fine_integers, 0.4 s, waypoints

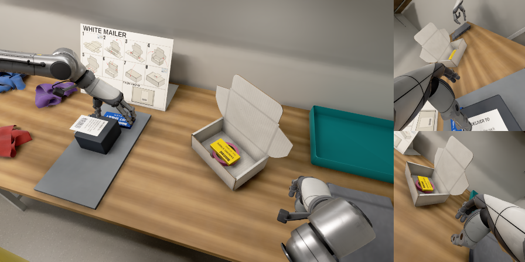R 620 -198 152, 8 4 -100, 90 42 9, 40, tips 14 23 134, 25 79 135, 7 79 135, -11 43 71. L 492 428 133, 0 0 -100, -57 82 0, 104, tips 9 11 133, 26 -112 134, 7 -113 135, -11 -43 71. Base. Camera 233 -171 754, 50 42 -76, 67 -75 3
61953,-19805,15249,16593,26083,1130,3963,1401,2284,13414,2536,7883,13517,709,7850,13520,-1053,4347,7130,49203,42804,13253,-9314,29989,20,10370,869,1061,13270,2581,-11248,13448,703,-11284,13533,-1062,-4333,7114,0,0,0

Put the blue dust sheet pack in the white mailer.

61990,-19665,15235,16598,26081,1118,3944,1409,2247,13414,2534,7889,13515,705,7825,13518,-1051,4348,7120,49237,42953,13161,-9311,29995,3,10370,840,1060,13267,2578,-11287,13545,703,-11301,13532,-1062,-4333,7123,-205,10011,-783
